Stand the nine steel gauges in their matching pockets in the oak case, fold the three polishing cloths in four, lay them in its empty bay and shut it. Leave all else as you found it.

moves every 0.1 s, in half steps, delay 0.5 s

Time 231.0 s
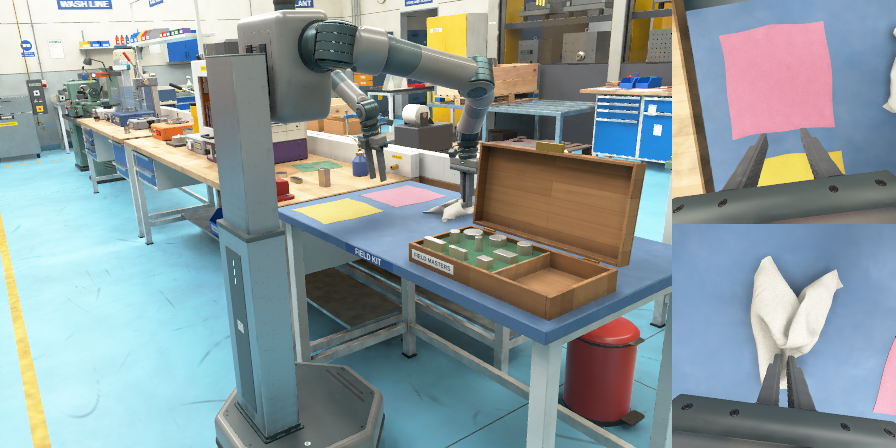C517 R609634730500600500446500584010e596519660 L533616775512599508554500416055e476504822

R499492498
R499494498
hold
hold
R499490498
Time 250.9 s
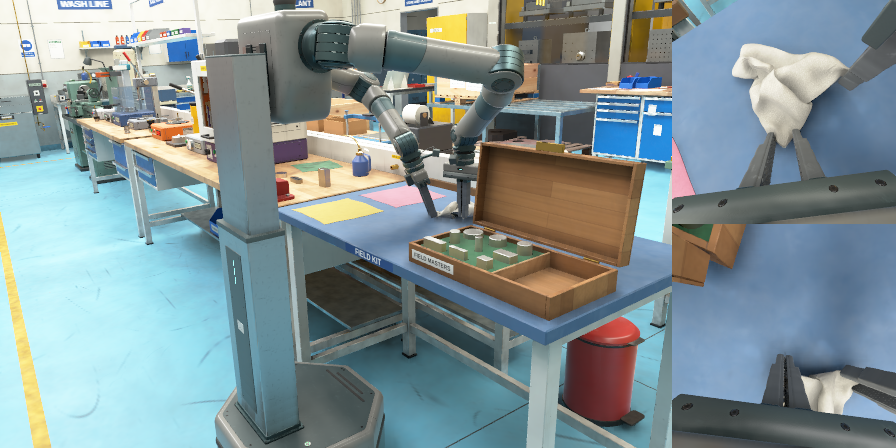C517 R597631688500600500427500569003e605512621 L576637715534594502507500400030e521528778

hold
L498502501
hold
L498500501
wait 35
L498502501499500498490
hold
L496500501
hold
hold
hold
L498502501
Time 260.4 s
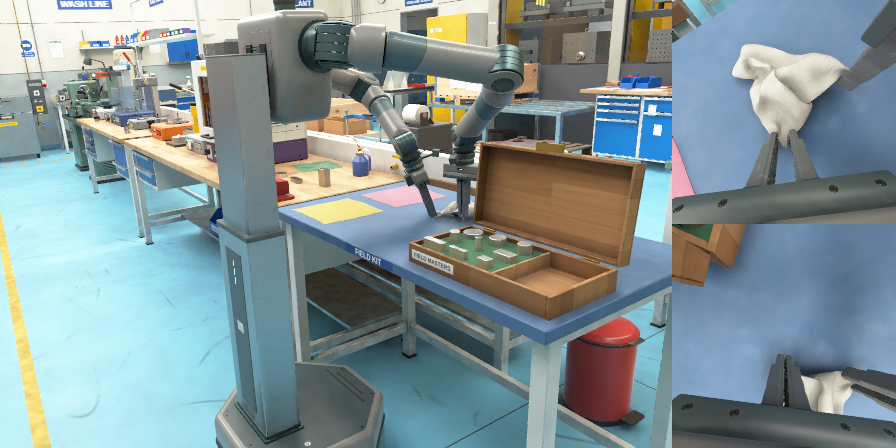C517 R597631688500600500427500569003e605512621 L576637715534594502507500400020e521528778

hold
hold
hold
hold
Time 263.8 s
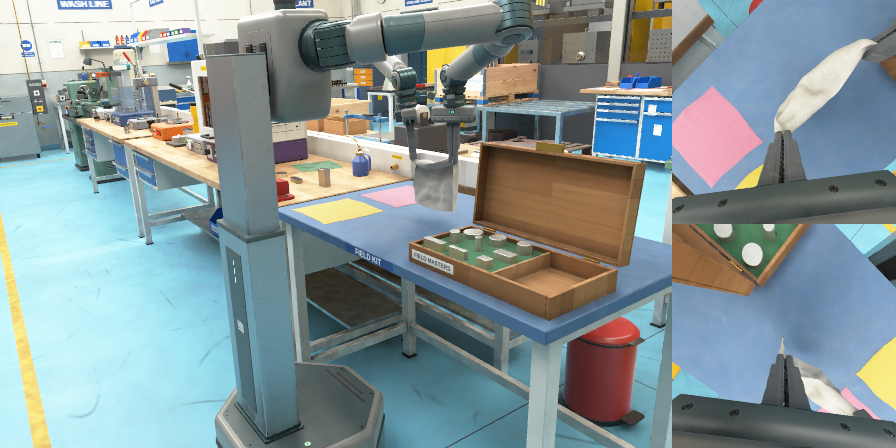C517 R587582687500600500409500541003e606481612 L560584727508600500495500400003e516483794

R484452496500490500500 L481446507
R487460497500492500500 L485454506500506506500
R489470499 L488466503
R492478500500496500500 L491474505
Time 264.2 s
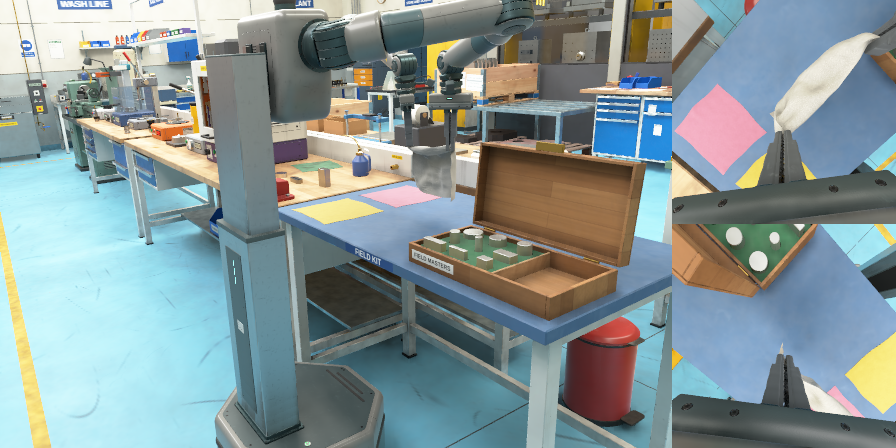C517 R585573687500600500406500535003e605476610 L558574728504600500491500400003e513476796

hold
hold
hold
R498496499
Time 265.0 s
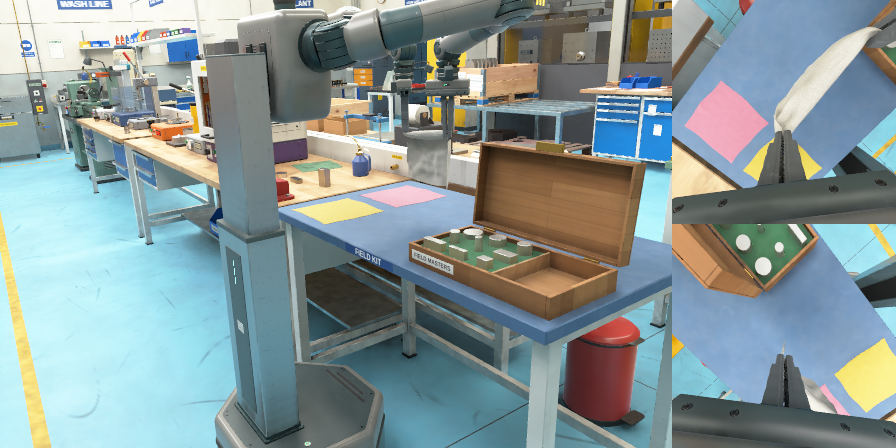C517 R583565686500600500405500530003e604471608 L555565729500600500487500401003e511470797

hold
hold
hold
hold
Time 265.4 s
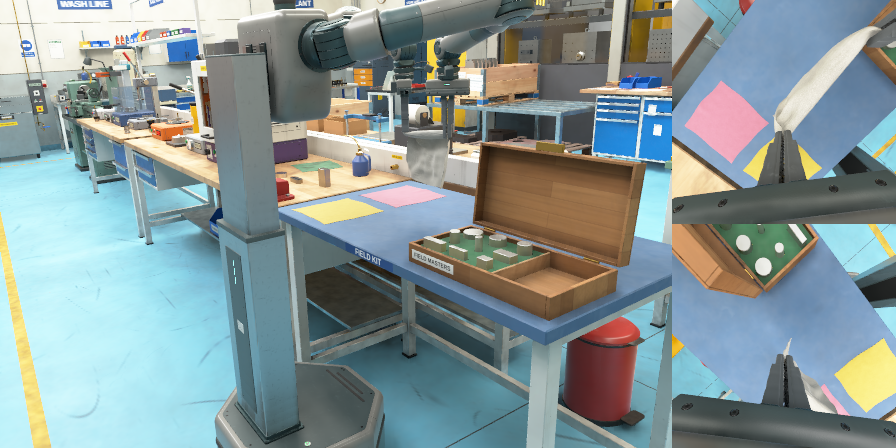C517 R583565686500600500405499530003e604471608 L555565729500600500487500401003e511470797

hold
hold
hold
hold
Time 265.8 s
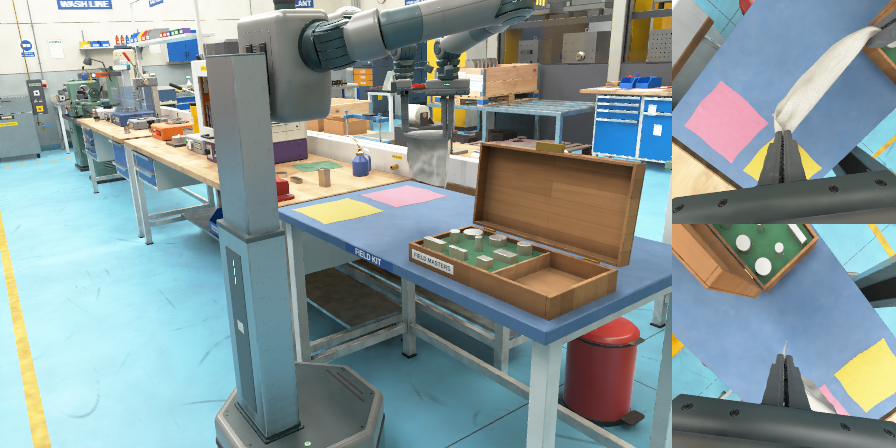C517 R583565686500600500405500530003e604471608 L555565729500600500487500401003e511470797

hold
hold
hold
R495498497500498500500 L493498498
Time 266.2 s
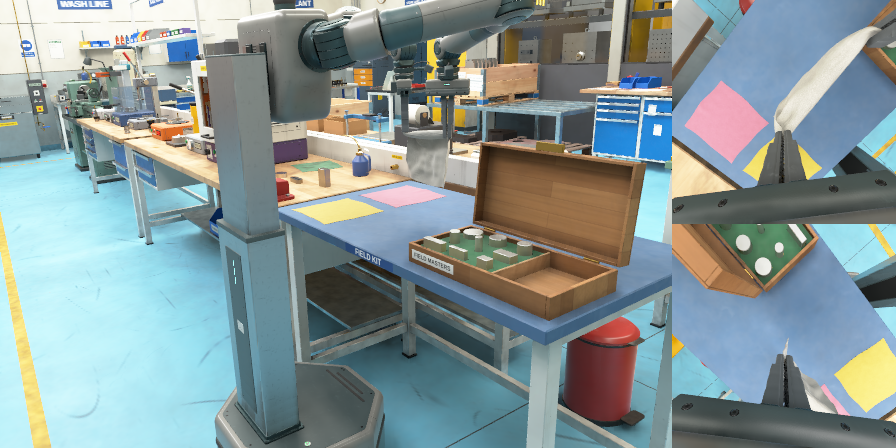C517 R583565686500600500405499530003e604471608 L555565729500600500487500401003e511470797

R491500496500496500500 L491500496
R485500492500494500500 L483500492500502500500
R480502489499490498500 L476502488e503498495
R474502482499486498500e499498496 L468504482e503496495
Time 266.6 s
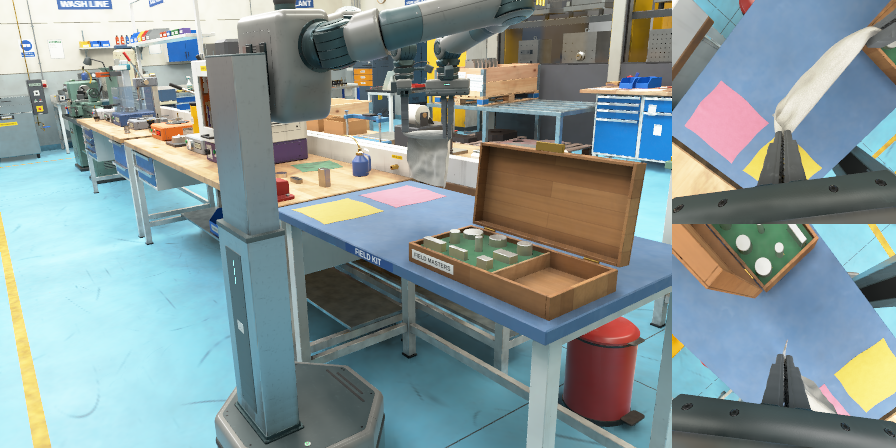C517 R583565686500600500405499530003e604471608 L555565729500600500487500401003e511470797

R469504477500482500500e498500492 L461506478
R464504475500480500500e498498492 L456506475
R462506473500480500500 L453506473501502502500
R460506474500478500500 L453506473
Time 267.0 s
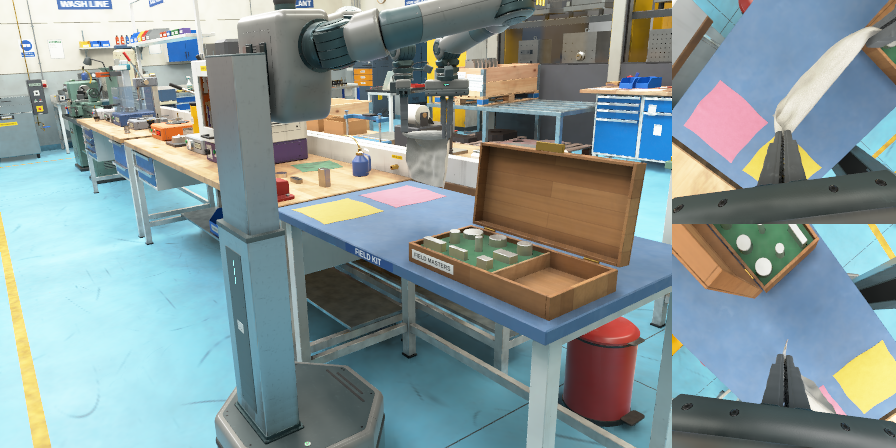C517 R581565685499600500404499527003e604472608 L553565728500600500487500401003e511470797

R460506474500478500500 L453508473
R460506474498478501500 L451508472
R460506474498478501500 L451508472
R459506472498478501500 L451508472
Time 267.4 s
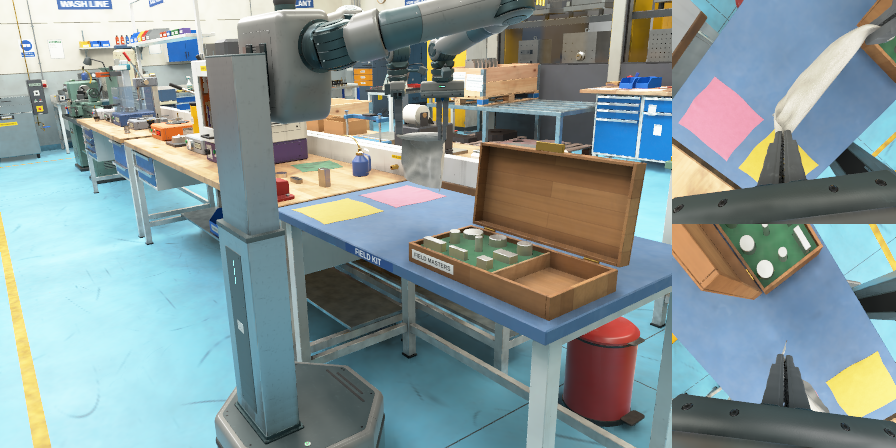C517 R576566681500600500401500516003e603471606 L547566724500600500486500401003e511469796

R459506472500478500500 L451508472500502500500
R459506472500478500500 L453512473500504500500
R462506473500478500500 L455516473500506500500e515510486
R464506475500478500500 L464524481500510500500e513516488
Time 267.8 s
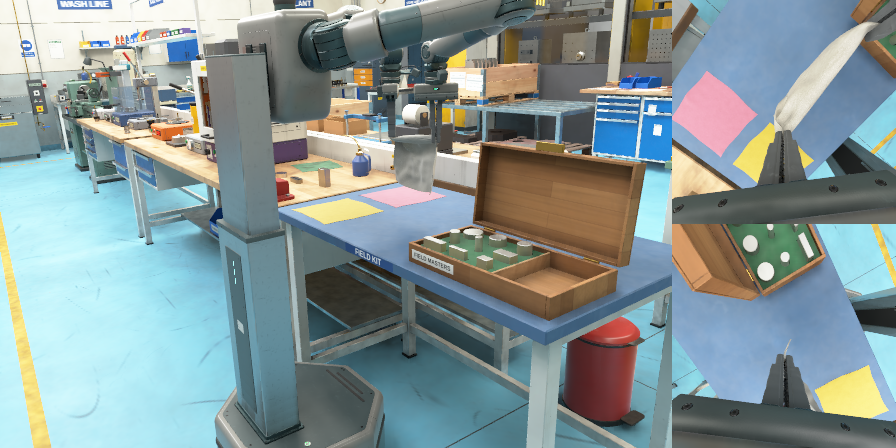C517 R570567677500600500400500504003e603472605 L540568720500600500486500401003e513470794

R467508478500478500500 L476530488500514500500e511520495
R472510483500478500500 L489534499500518500500e508526498
R477512485500478500500 L502536506500518500500
R485514492498478501500 L512538513500518500500
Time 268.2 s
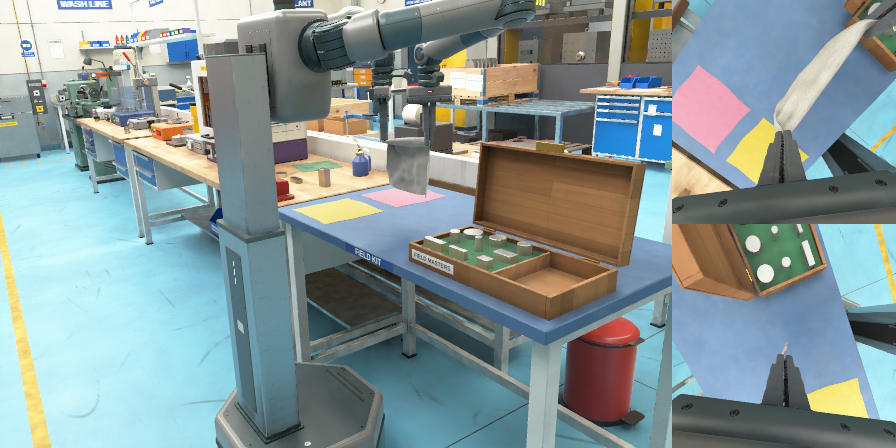C517 R565569674500600500400500494003e603473603 L534569716500600500484500401003e515471793

R490516494498478501500 L519538518500516500500
R495518497499478498500 L527536522500514500500
R498520501499478498500 L532532525500512500500
R502522501499478498500 L535530528
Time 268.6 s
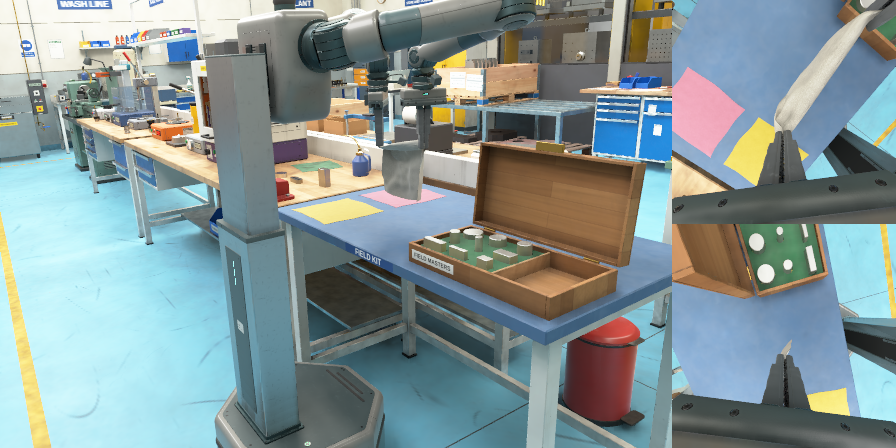C517 R561570671499600500402500482003e603475603 L532574715500600500477500403003e517474791

R507524504500478500500e501510510 L537526529
R513526509500478500500 L538524531
R518528514500478500500 L538522531
R528530519500480500500 L538522531
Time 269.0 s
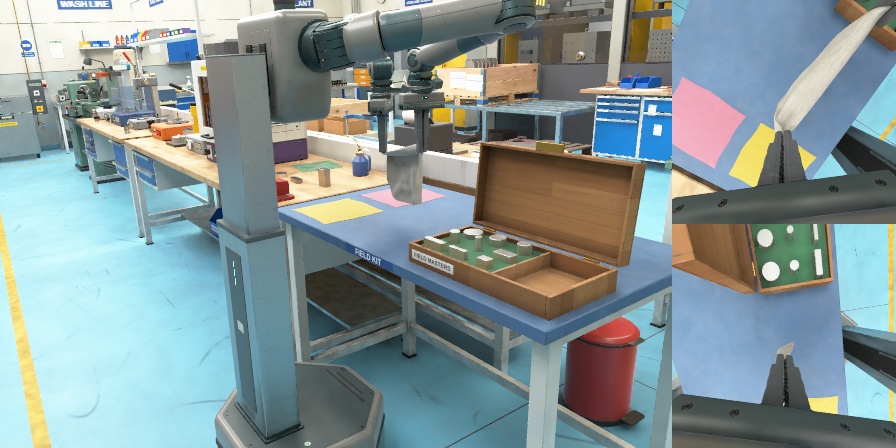C517 R560573670500600500404500471003e604477604 L536580717500600499469499405003e516478793

R535532522499484498500 L538522531
R540532526499488498500 L540522531
R543530528 L540522533e500512500
R546528531 L540524531
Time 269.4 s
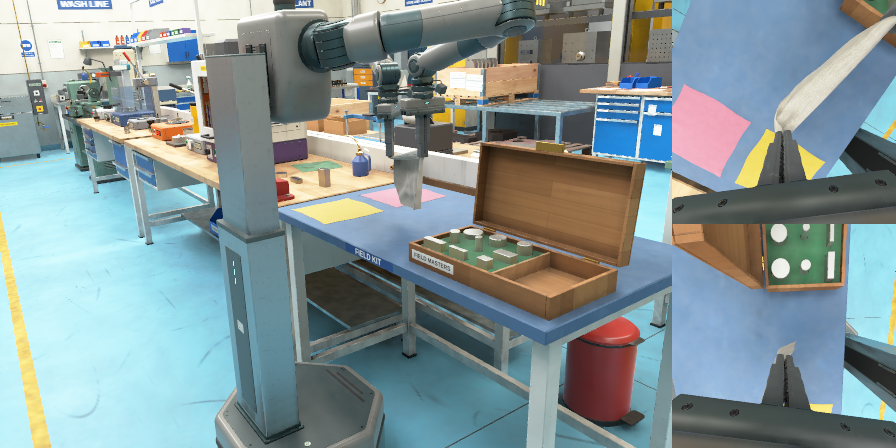C517 R562578672499600500409500458003e604478605 L543584721500600498467499406003e516481794

R548526530e503508520 L538526531
R548524530e503510520 L537526529502500499500
R548524530e504508522 L535528530
R546526531 L535530528
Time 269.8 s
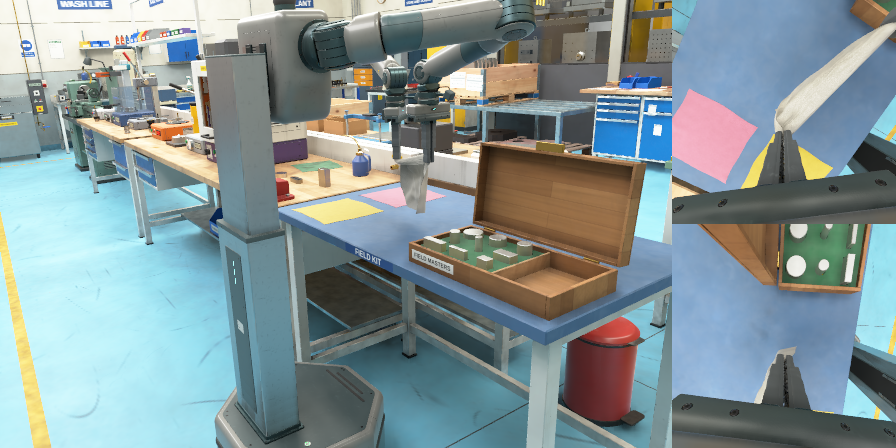C517 R569583675500600500412500453003e605481607 L549588725500600499467499406003e515484795

R546526531 L535532528
R546530531 L532534526
R546532531 L532536526
R543534530 L532536525
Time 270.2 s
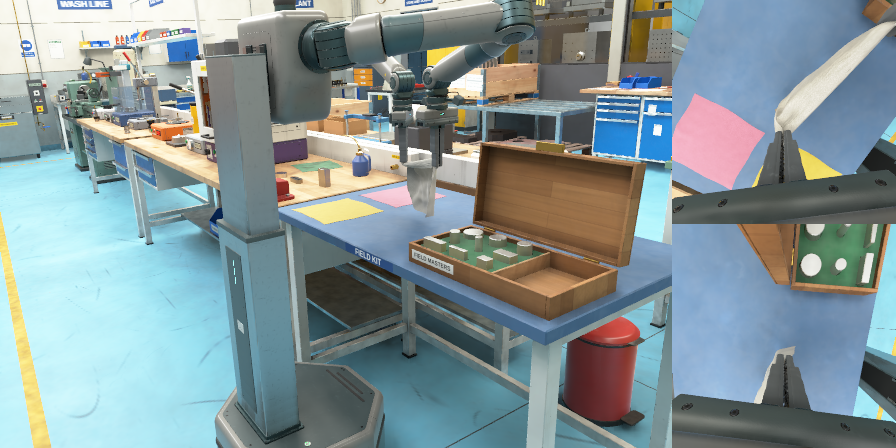C517 R575587679500600500412500452003e605483609 L554592729500600499467499405003e515486795

R541536528 L532536525
R540538526 L529536523
R540540526 L530536525
R538542525 L530536525
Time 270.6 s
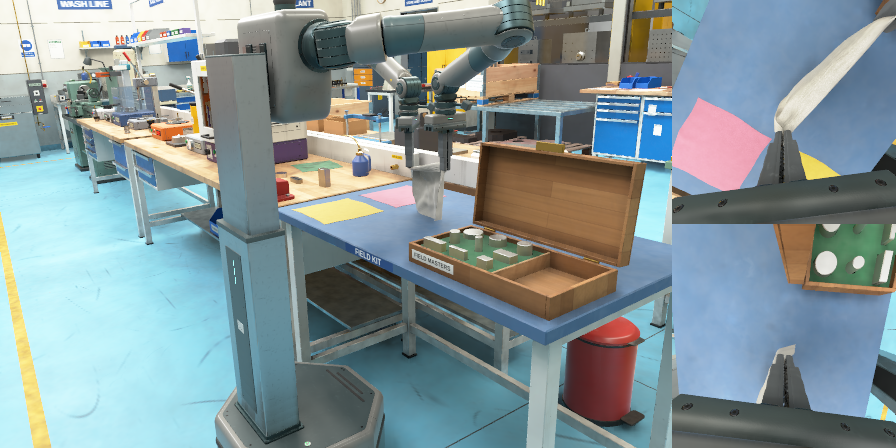C517 R582591684500600500412500452003e606485613 L560597732500600499467499405003e516490794

R538542527 L530536525
R536542525e501528533 L530536525
R537542527e501524533 L532536525
R536542525 L531536523
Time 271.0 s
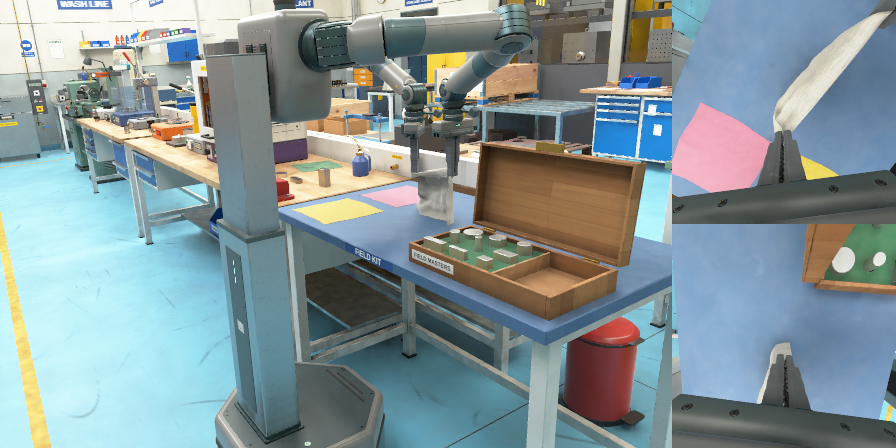C517 R590598689500600500412499452003e606489616 L565604736500600499467499406003e517495793

R536542525 L531536523
R535542523 L529536523
R535542523 L529536521
R535542523 L529536521
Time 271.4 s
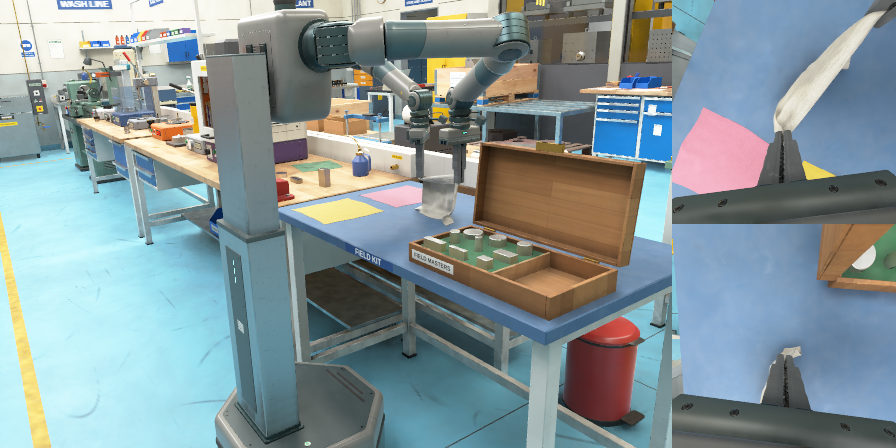C517 R595605693500600500412500452003e607493620 L570609739499600499467499405003e517499792

R536542525 L529536521
R536542525 L529536521
R536542525 L529536521
R535542523 L529536521
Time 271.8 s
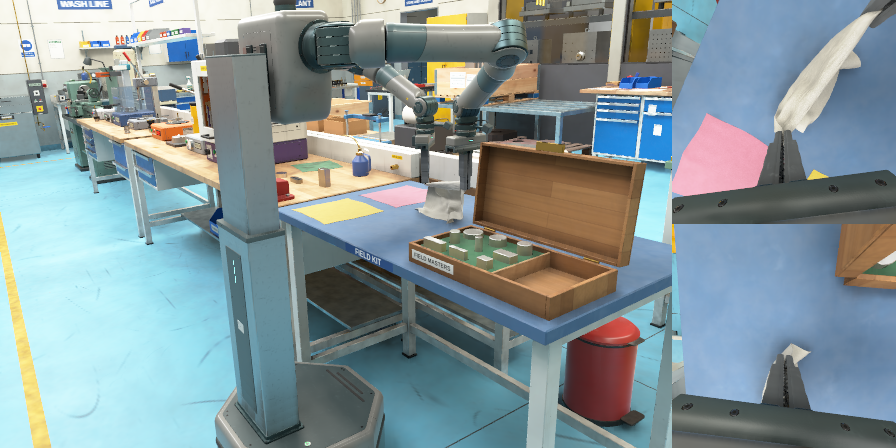C517 R601612696500600500412499452003e606498625 L575615743499600499467499405003e518504790

R535542523e492534539 L529536521
R535542523 L531536523
R535542523 L529536521
R534542524 L529534521
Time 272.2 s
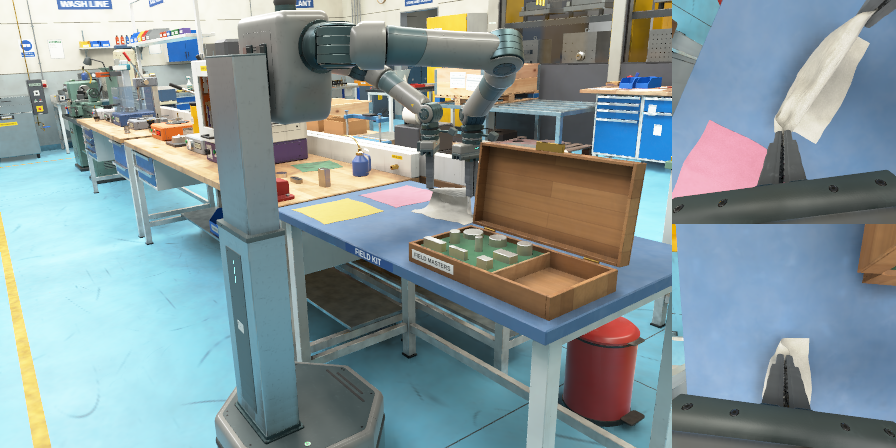C517 R607618700500600500412500453003e606503629 L580620745499600499467499405003e519509788

R533540522 L526532520
R529534521 L524528518
R523528516 L521524515
R518520514 L513518511
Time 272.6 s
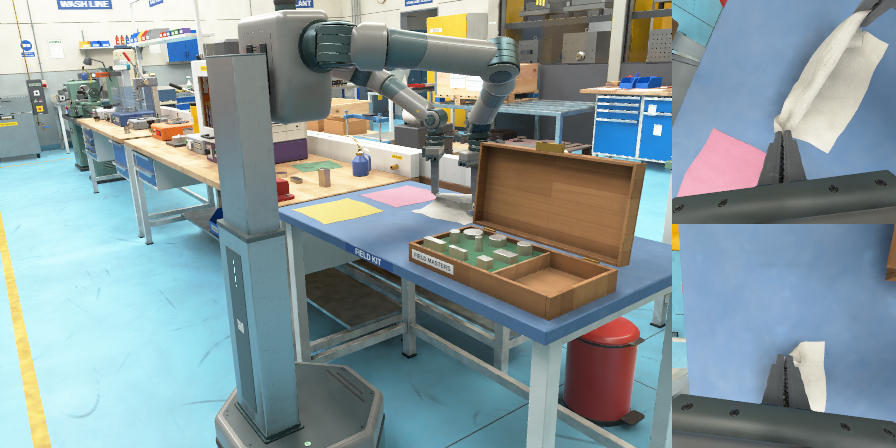C517 R612625703500600500412499452003e605508634 L585626749499600499467499405003e521515785

R511514509 L508512508
R505508505 L504506505
hold
hold
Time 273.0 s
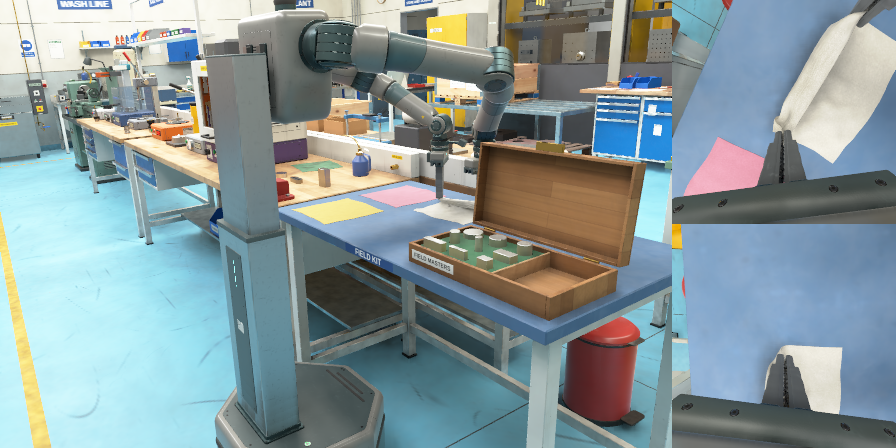C517 R618632707500600500412500452003e603513639 L589632752499600499467499405003e522520781

hold
R498496501500500500532 L498496499502500499532
R498494501 L498494499
hold
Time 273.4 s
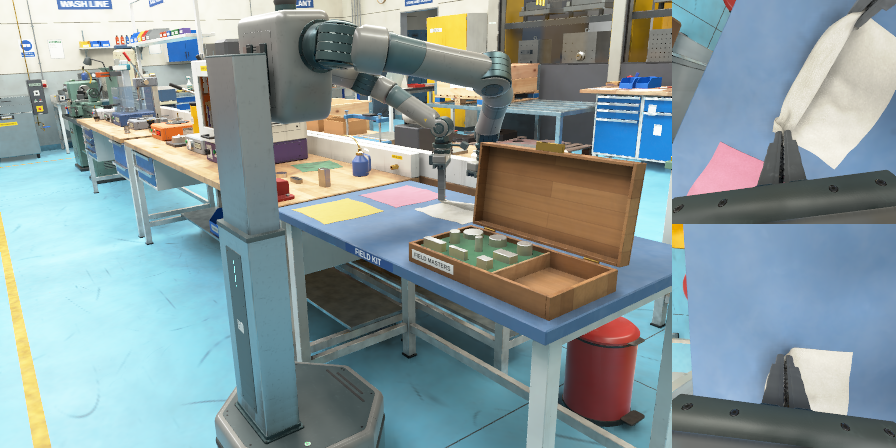C517 R619633708500600500412500452003e602516641 L591633753500600499467499405003e522521779

hold
hold
hold
R496494499 L496490501
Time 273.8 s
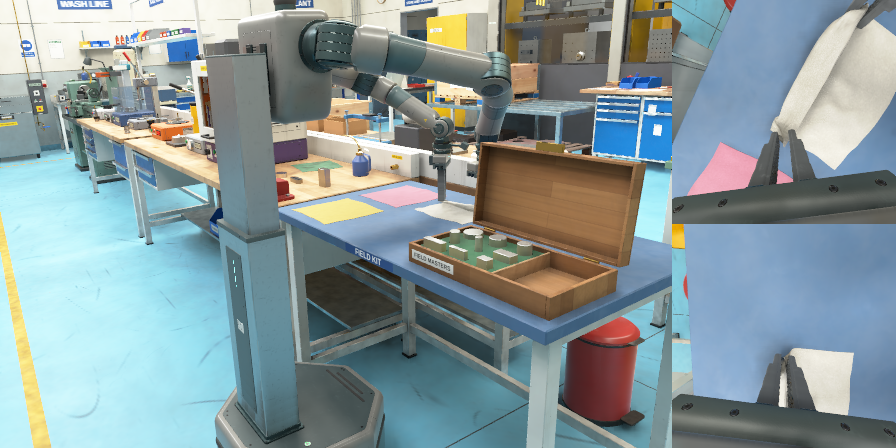C517 R619633708500600500412500452035e602516641 L591633752500600500468500405035e522521779

L496480501
R498490499 L496462501
R498488499 L496446501
R498484501 L496428499500494500500
R496482501 L493420498498488501500
R496480501 L490432494498476501500
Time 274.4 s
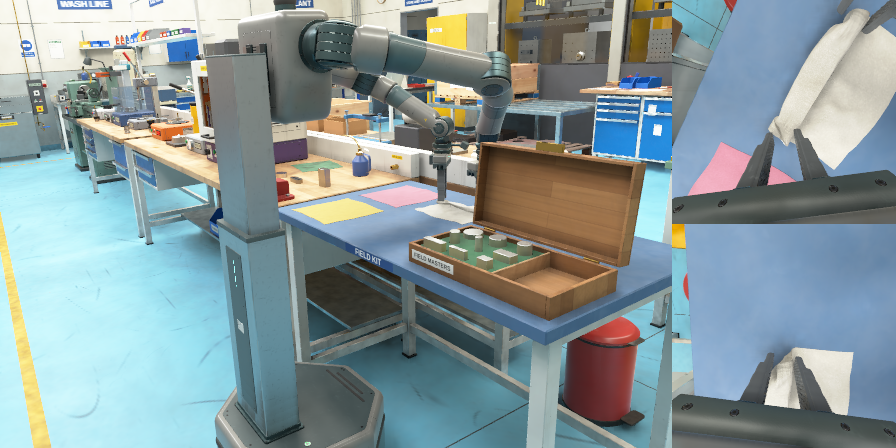C517 R619633708500600500412500452035e602515640 L591633752500600500467500405035e522520780

R496478499 L488454493498466501500e501466510
R498476499 L486474494500458500500e503480503
R498474499 L486486494500456500500
R498474501 L485490492500454500500
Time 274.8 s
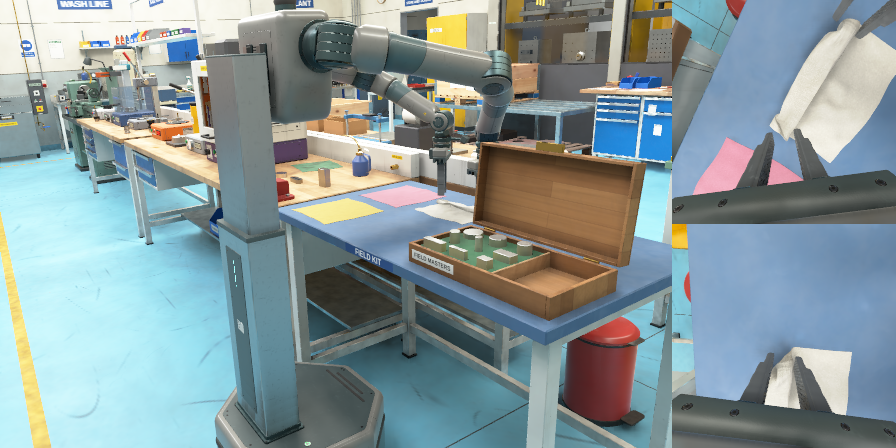C517 R620631708500600500412500452035e603514640 L590625752500600500469500405035e522514783

R498474501e502484508 L485494492500454500500
R496476501 L485494492500454500500
R496476499 L485494492500454500503
R493476498 L485494492500454500500
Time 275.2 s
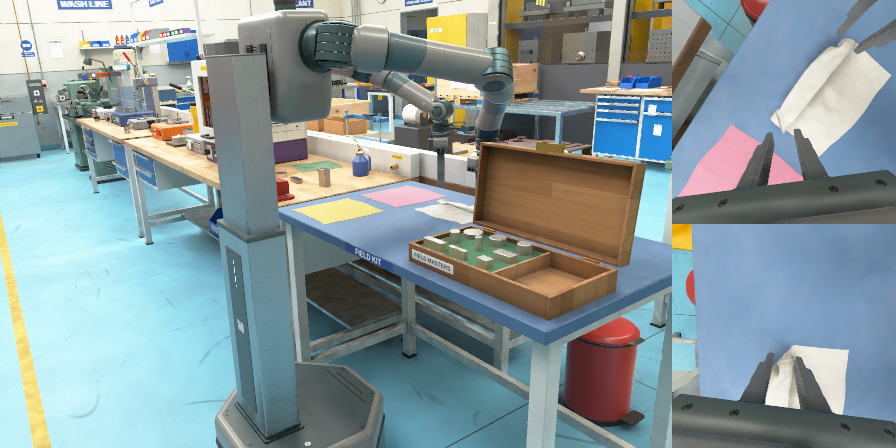C517 R619628708500600500412500453035e603512639 L589617751500600500489500401035e522509785

R493474498 L485494490500454500500
R493476496 L485492492500454500500
R491476496 L485492492500454500500
R490478494500498500500 L485492492500454500500
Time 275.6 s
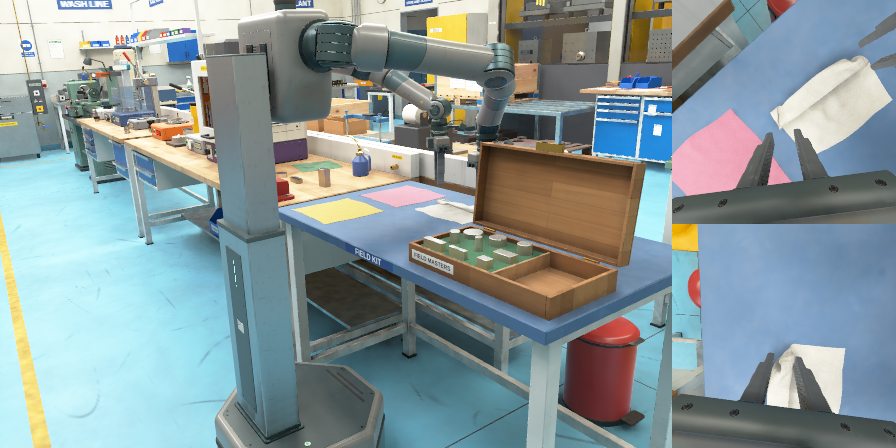C517 R620625708500600500412500452035e604509639 L587617750500600500510500401035e521507786

R488478493 L485494492500454500500
R487480491 L485494492500454500500
R483480492500498500500 L483494492500454500500
R483482490 L483494492500454500500
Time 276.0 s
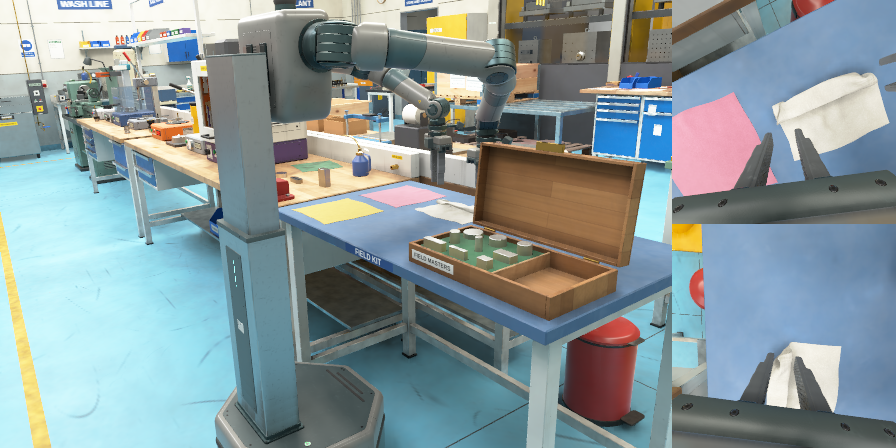C517 R619621707500600500412500452035e605507637 L585616749500600500537500407038e521506787

R481484491500498500503 L485492492500454500500
R480486489 L485494492500454500500e500494500
R480488489 L485494492499454498500
R480490489500498500500 L485494492499454498500
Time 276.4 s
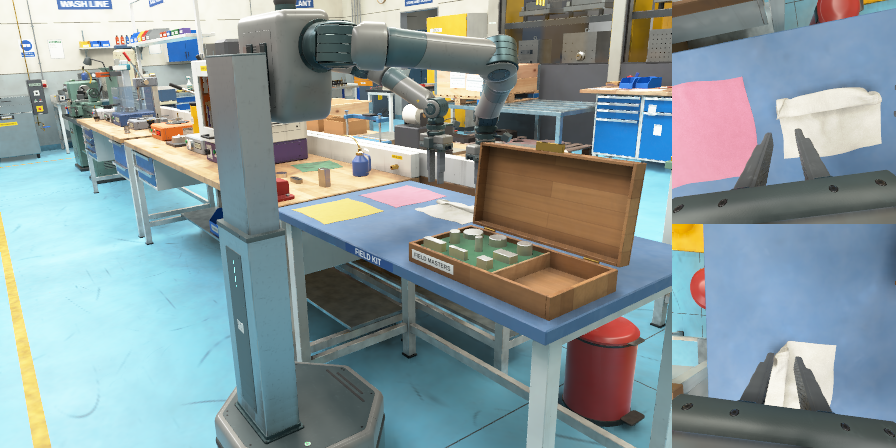C517 R618618706500600500412500452035e605504635 L584615747500600500556500417038e520506787

R480490489 L485494492500454500500
R480490489 L485492492500454500500
R480490489500498500500 L485494492500454500500
R478492487 L485494492500454500500
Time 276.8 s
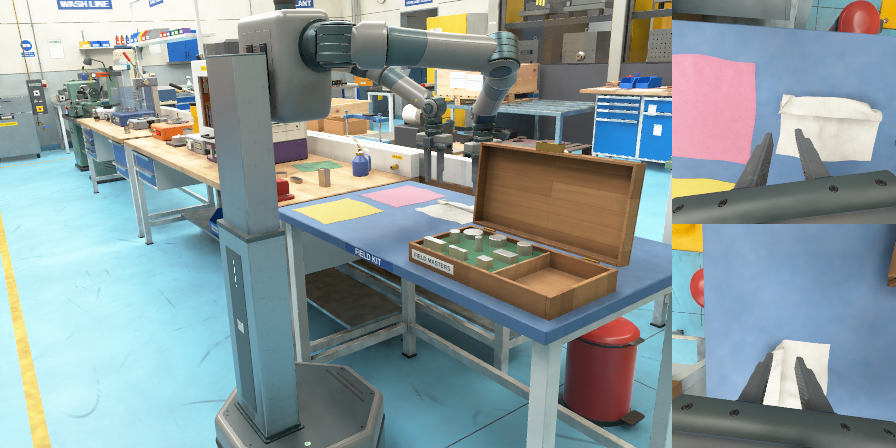C517 R615616705500600500413500451038e606503633 L582614746500600500575500434038e520504788

R478492487500498500500 L485494492500454500503
R478492487 L485492492500454500500
R480490489500498500500e501490498 L485492492500454500500
R478490489498498501500 L485492492500456500500
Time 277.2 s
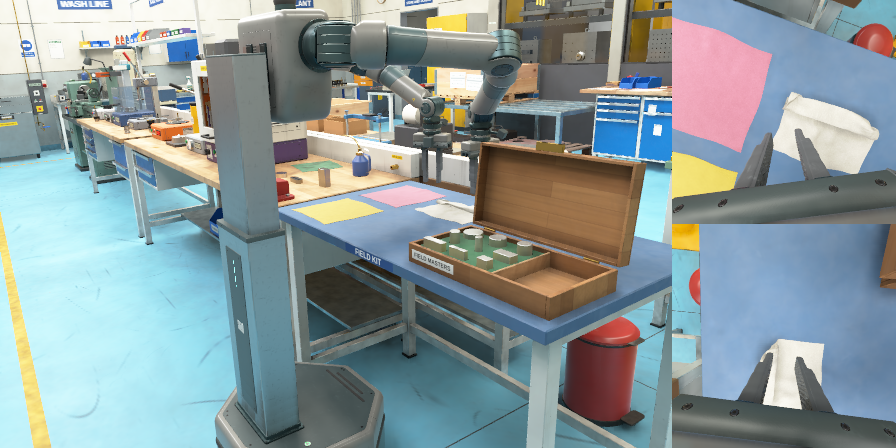C517 R612615703500600500413500450038e606502631 L580614745500600500590500457038e520503789

R478490489498498501503 L485494492500456500500e500496500
R478490487 L485494492499454498500e499496502
R480492487500498500500 L483494492499454498500e499496502
R480492487500498500500 L483494492500454500500e500498500
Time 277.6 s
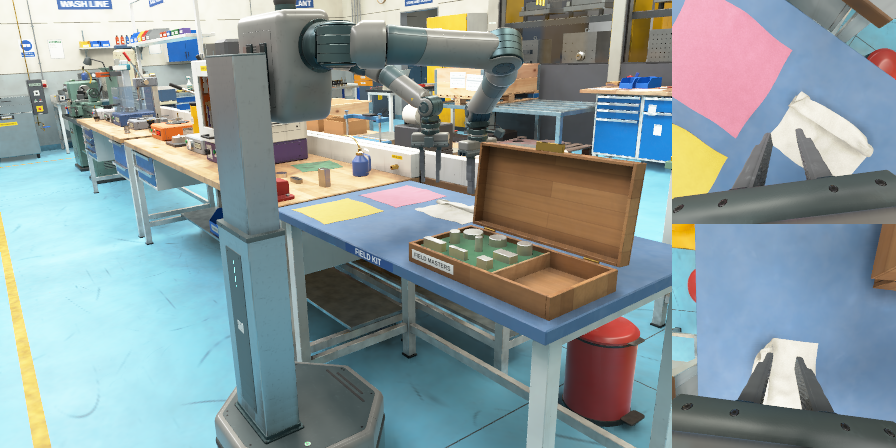C517 R610614701500600500414500449038e606501629 L578613744500600501597500478041e520503789

R478492487 L485494492498454501500
R480490489500498500500 L485494492498454501500
R478492489 L485494492500454500500
R480492489500498500500 L485494492500456500500
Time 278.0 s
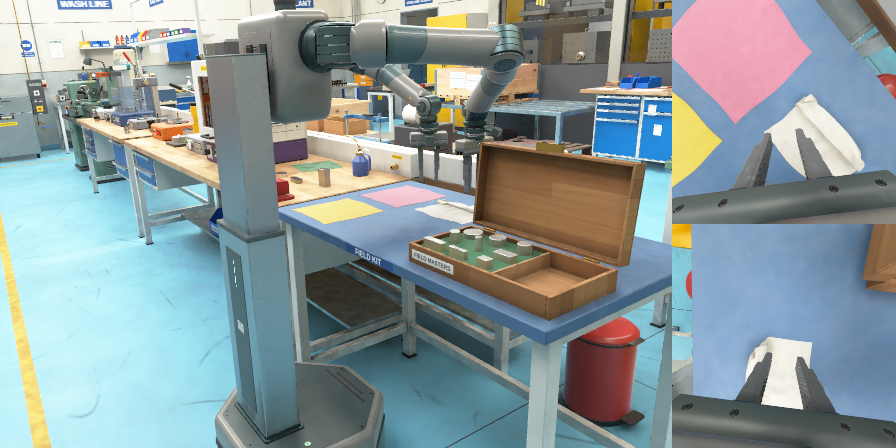C517 R607613700500600500414500448041e606499628 L576612742500600501600500502041e519502790

R480492489500498500500 L486494494500460500500
R483492490 L488494493500466500500
R486494494500498500500 L488496495500472500500
R488494495 L491496496500478500500
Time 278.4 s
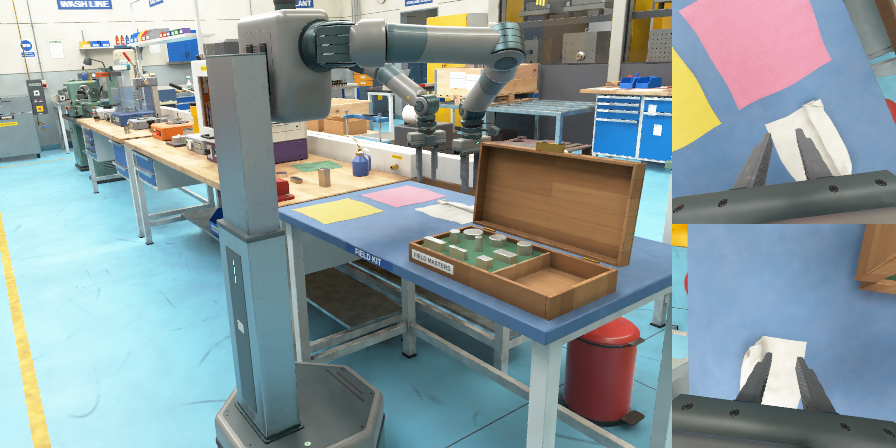C517 R604612698500600500415500448041e606498626 L575612741500600500596500526041e519501790

L493496498500484500500
hold
hold
hold
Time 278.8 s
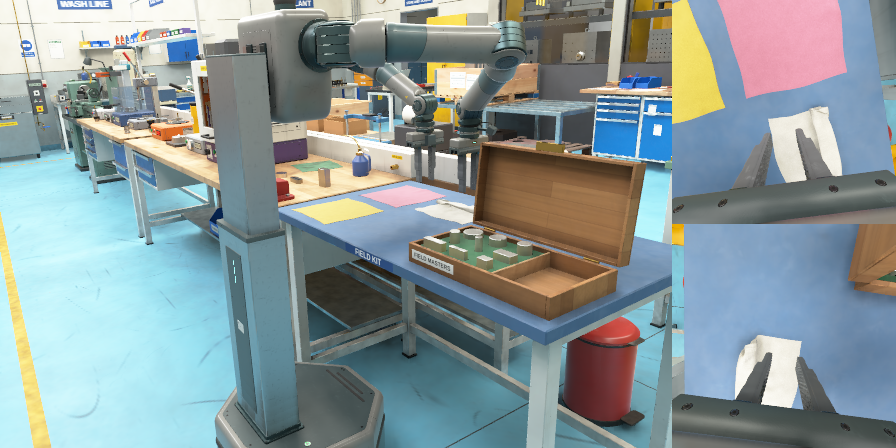C517 R602611696500600500415500447041e606497625 L573611740500600500589500546041e519501790

hold
R496502499 L496504501
R496508499 L496510501
R496518499 L496520501
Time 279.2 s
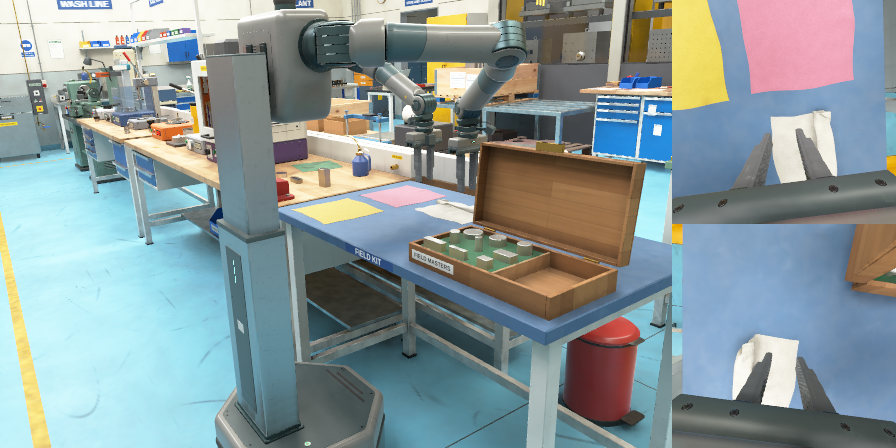C517 R601611696500600500416500446041e606497624 L572611739500600500584500554041e519501791

R496528499 L496528501
R496542499 L496540501
R493554498 L496552499
R493566498 L494566500
R493572498 L494574500
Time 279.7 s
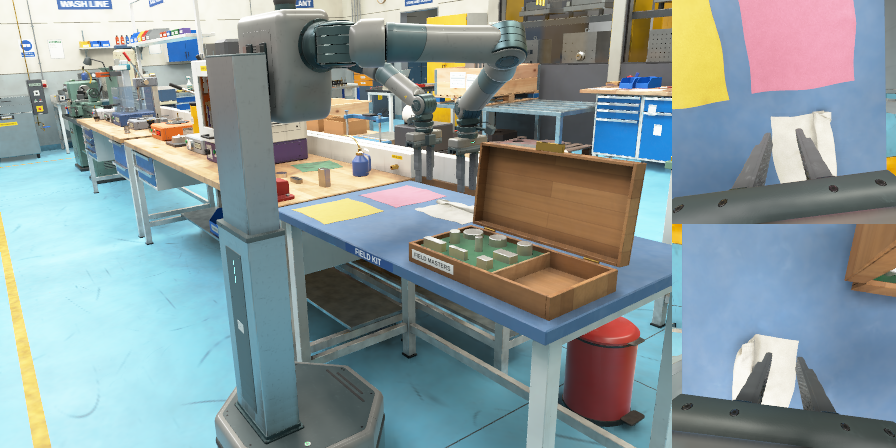C517 R601612695500600500416500446041e606498624 L572612739500600500584500554041e519502790

R493572498e492548523 L494574500e505554480
R493568498 L496568499e503548481
R493558498 L496558499e502540483
R495548497 L496546501
